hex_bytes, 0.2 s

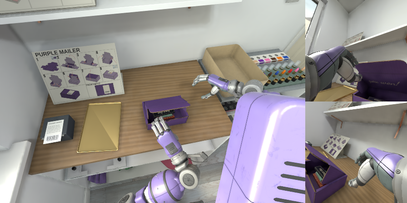R 231 582 475, -57 82 11, -55 -47 69, 62, tips 15 9 125, 21 85 126, 4 86 126, -12 86 122. L 45 572 290, -23 33 92, 55 82 -15, 35, tips 15 -22 124, 21 -72 125, 4 -72 126, -12 -73 121. Base. Camera 1548, 0 82 57, 100 0 0

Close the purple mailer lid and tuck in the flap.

80589F8A78C879A67959F80080080080080080080080080080080080088081980D82C82D93AA18800800800800800800800800800800800800800800800
